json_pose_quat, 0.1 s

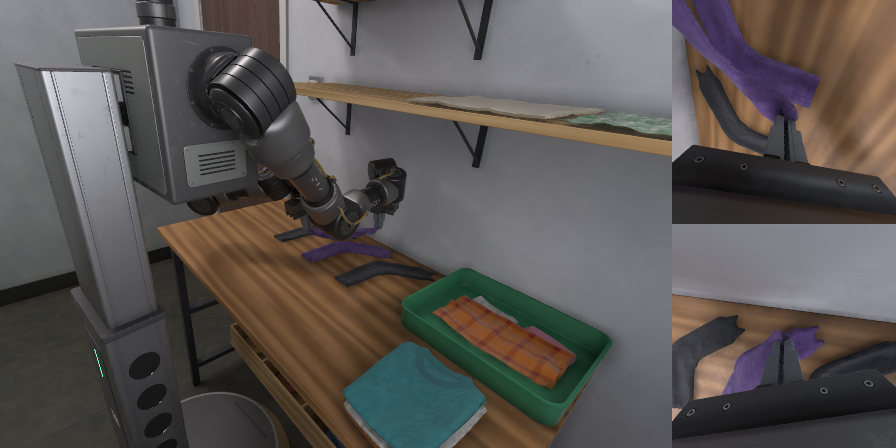R 641 -127 99, 25 13 -96, 25 -97 -7, 3. L 447 11 96, 26 5 -96, -96 9 -26, 3. Base. Camera -268 -745 585, 68 61 -41, 68 -73 5
{"right": {"position": [0.641, -0.127, 0.099], "rotation": [0.050, -0.983, -0.119, -0.131], "gripper": 0.003}, "left": {"position": [0.447, 0.011, 0.096], "rotation": [0.113, -0.671, 0.730, -0.071], "gripper": 0.003}, "base": [0.000, 0.000, 0.000]}

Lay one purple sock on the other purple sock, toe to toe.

{"right": {"position": [0.641, -0.136, 0.073], "rotation": [0.061, -0.982, -0.117, -0.134], "gripper": 0.000}, "left": {"position": [0.447, 0.003, 0.071], "rotation": [0.103, -0.670, 0.733, -0.062], "gripper": 0.000}}
